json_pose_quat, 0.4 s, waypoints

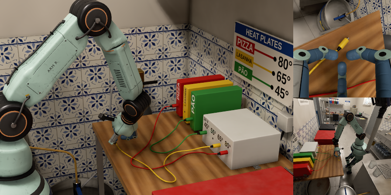R 360 230 40, -13 62 -78, 77 56 32, 18, tips 0 -17 133, 15 9 132, -15 9 133. Base. Camera -13 -1258 817, 29 88 -37, 95 -31 0
{"arm": {"position": [0.360, 0.230, 0.040], "rotation": [0.194, -0.384, -0.861, -0.272], "gripper": 0.018, "thumb": [0.000, -0.017, 0.133], "index": [0.015, 0.009, 0.132], "middle": [-0.015, 0.009, 0.133]}, "base": [0.000, 0.000, 0.000]}

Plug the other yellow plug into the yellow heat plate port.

{"arm": {"position": [0.352, 0.255, 0.010], "rotation": [0.210, -0.334, -0.881, -0.260], "middle": [-0.015, 0.008, 0.133]}}
